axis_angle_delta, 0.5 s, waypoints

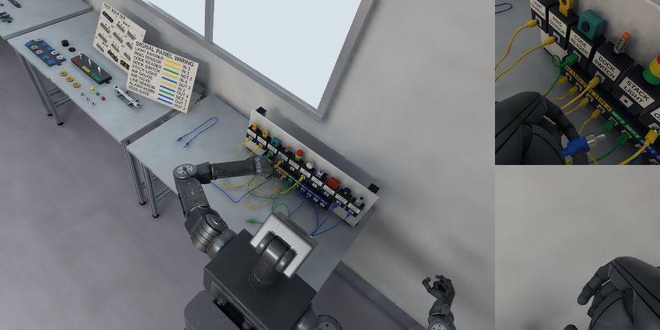R 507 -401 390, 56 79 -26, 82 -57 0, 14, tips 14 21 90, 14 58 92, 5 36 63, -9 34 55, -18 33 50. L 565 263 225, 42 -62 -66, -40 -78 48, 2, tips 14 -30 90, 15 -51 91, 6 -38 53, -8 -36 46, -18 -36 42. Base. Camera -249 -70 1390, 52 32 -79, 66 -74 13

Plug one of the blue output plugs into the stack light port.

right position: 0.0 0.0 0.0; gripper: 1.4; thumb: 0.0 -0.1 0.0; index: 0.0 0.0 0.0; middle: 0.0 0.0 0.0; ring: 0.0 0.0 -0.1; little: 0.0 0.0 0.0
left position: 5.6 -0.7 -6.0; rotation: -0.14 0.39 0.91 28.6; gripper: 0.0; thumb: 0.2 -1.0 -0.5; index: 0.2 1.0 -0.5; middle: 0.0 0.0 0.0; ring: 0.0 0.0 0.0; little: 0.0 0.0 0.0
